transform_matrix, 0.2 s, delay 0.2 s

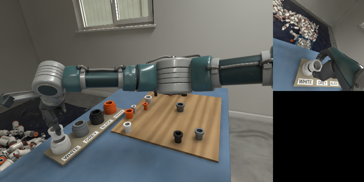R 771 -236 101, 0 0 -100, 81 -58 0, 40, tips 15 18 125, 24 73 125, 6 72 125, -10 42 56, -22 42 51. Base. Camera 376 124 406, 23 -89 -40, -97 -22 -9
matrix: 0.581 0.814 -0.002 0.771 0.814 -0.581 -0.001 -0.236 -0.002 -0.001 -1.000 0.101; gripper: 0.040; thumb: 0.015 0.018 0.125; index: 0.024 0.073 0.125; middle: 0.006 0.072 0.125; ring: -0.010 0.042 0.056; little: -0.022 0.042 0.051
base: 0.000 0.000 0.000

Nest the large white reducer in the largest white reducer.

matrix: 0.581 0.814 0.004 0.772 0.814 -0.581 -0.002 -0.237 0.000 0.004 -1.000 0.095; gripper: 0.025; thumb: 0.016 0.033 0.123; index: 0.023 0.065 0.125; middle: 0.006 0.067 0.123; little: -0.021 0.041 0.051
